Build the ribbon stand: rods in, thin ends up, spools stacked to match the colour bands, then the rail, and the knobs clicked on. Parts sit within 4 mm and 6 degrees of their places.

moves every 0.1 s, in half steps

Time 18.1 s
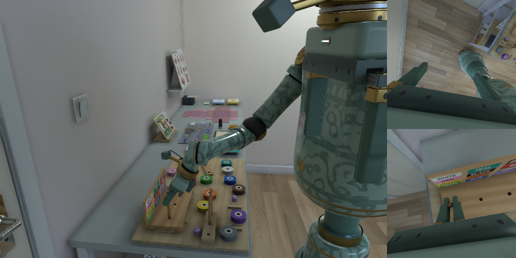C518 R473629443447585508515500599009e555581490 L540530318500600500500500600110e611464315

R502496500
hold
hold
R500496500500500500517
hold
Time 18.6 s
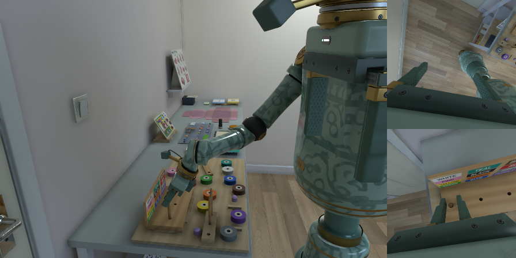C518 R473628443447585508515500599026e555581490 L540530318500600500500500600110e611464315

R502500500
hold
hold
hold
R504498500
R516484498
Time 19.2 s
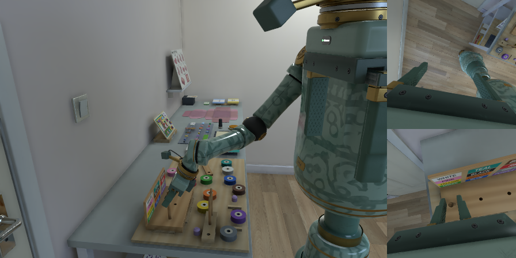C518 R473628443447585507515500599026e555581489 L540530318500600500500500600110e611464315

R534470497
R556462493
R572458488500500500504
R580464488
R584472486e550528497
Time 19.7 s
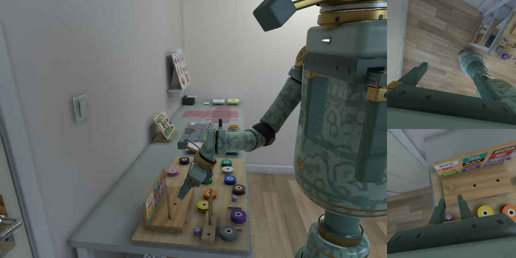C518 R489619440447585507515501599030e565588490 L540530318500600500500500600110e611464315

R584482484
R582494486
R562508488
R536520493
R516518496
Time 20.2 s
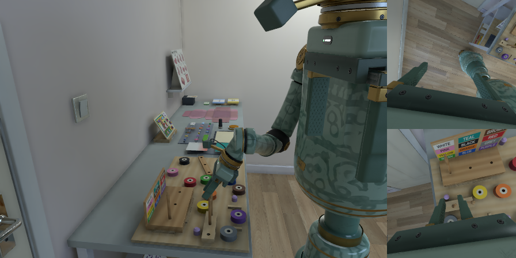C518 R506618437447585507515501599030e577594489 L540530318500600500500500600110e611463315

R506510498
R500502500
hold
hold
hold
R500520502500500502489
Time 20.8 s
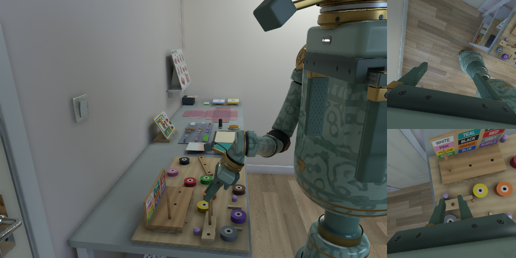C518 R507620437447585508515501599030e577594489 L540530318500600500500500600110e611463315

R500540502e495498520
R500544502e492498518
R500534502e496498510
R502522500e498500506
R502510500
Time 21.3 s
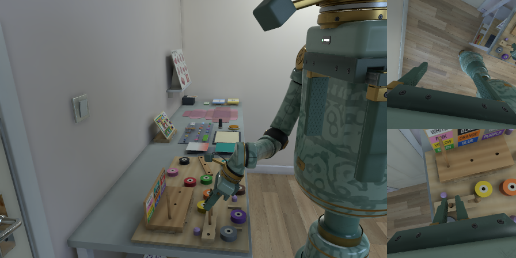C518 R507629437447584508515501599019e576593493 L540530318500600500500500600110e611464315

R500504500
hold
hold
R500498500500500500481
hold
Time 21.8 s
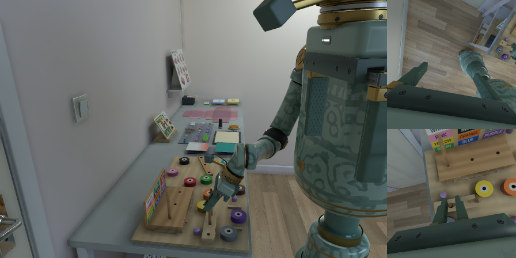C518 R507630437447584508515500599011e576593493 L540530318500600500500500600110e611464315

hold
hold
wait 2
R502480500
R498460504
R480450518
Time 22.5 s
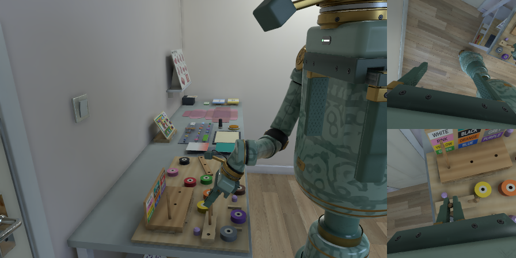C518 R507625437447584508515501599009e577594492 L540530318500600500500500600110e611464315

R461448535
R441458551e465482523
R428472562e455476537
R422484568e453474543
R422494570e457472543
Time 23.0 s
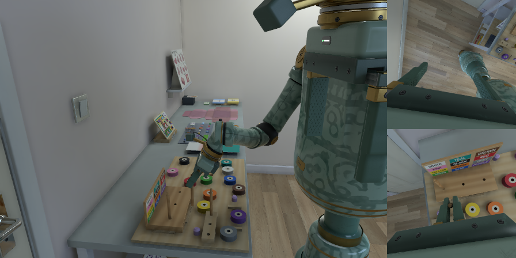C518 R490616452447584508515500599009e567589499 L540530318500600500500500600110e611464315

R426504566e463470539
R433514558
R457524537
R480526516
R496518506
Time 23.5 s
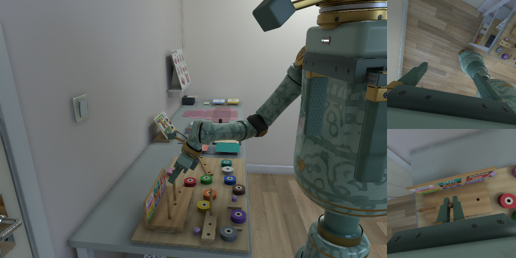C518 R476620464447584508515501599009e561583506 L540530318500600500500500600110e611463315

R502510502
R502506500
hold
R500502498
hold
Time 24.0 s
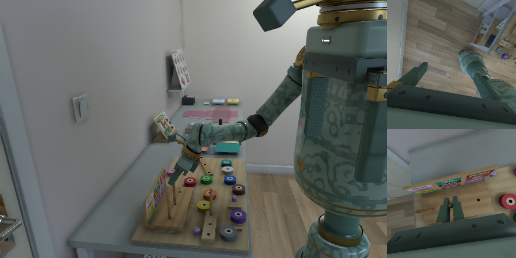C518 R476622464447584508515500599009e561583506 L540530318500600500500500600110e611463315

hold
hold
R500504500500500498500
R500510502
R500510500
R502510500
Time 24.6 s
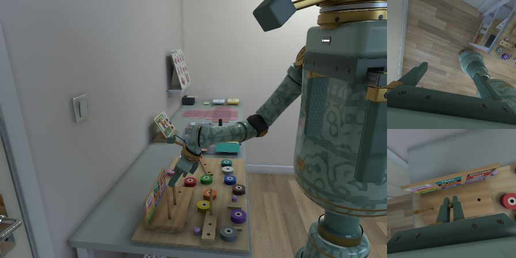C518 R476624464447585508515500599009e561583506 L540530318500600500500500600110e611463315

R502512500
R500512500
R500510500
hold
hold
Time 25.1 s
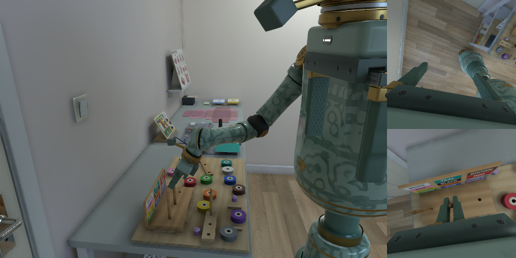C518 R476625464447585508515500599009e561584506 L540530318500600500500500600110e611463315

R500514500
R500520500
R500522500
R500526500
R500526500
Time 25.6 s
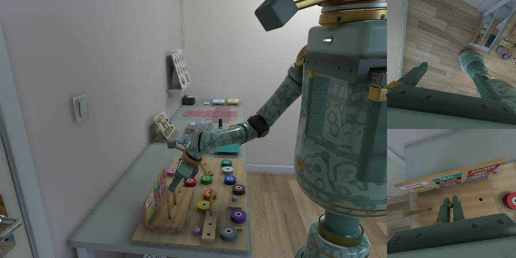C518 R476629464447585508515500599009e562584506 L540530318500600500500500600110e611463315

R500524500
hold
hold
hold
R502510502
